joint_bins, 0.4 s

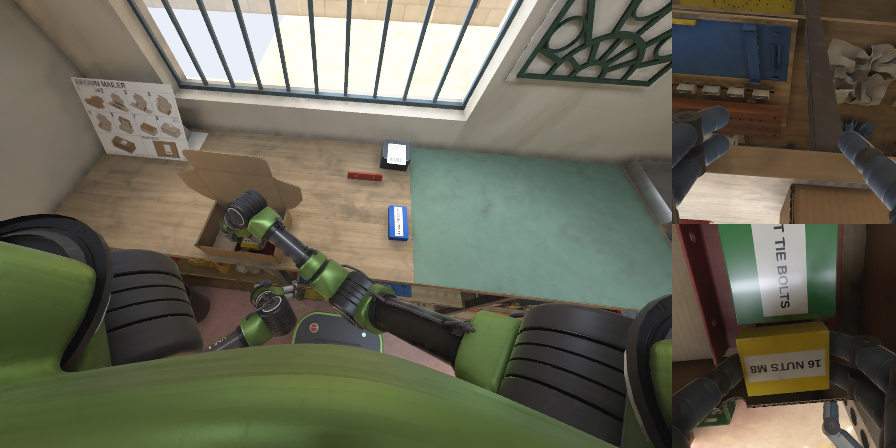R joints -60 30 80 19 -75 152, 355 331 87, -2 -1 -100, -2 -100 1, 52, tips 0 -34 145, 12 35 146, -12 35 146. L joints -49 -48 133 -46 -99 -33, 248 225 -6, 49 -2 -87, 2 100 -1, 79, tips 0 49 145, 12 -47 147, -12 -48 147. Torso joints 594. Base. Camera 95 11 781, 46 6 -88, 12 -99 0

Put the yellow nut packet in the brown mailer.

128 126 120 129 137 125 75 128 128 128 128 128 128 128 128 128 128 128 128 128 128 128 161 128 128 128 128 128 128 128 128 128 128 128 128 128
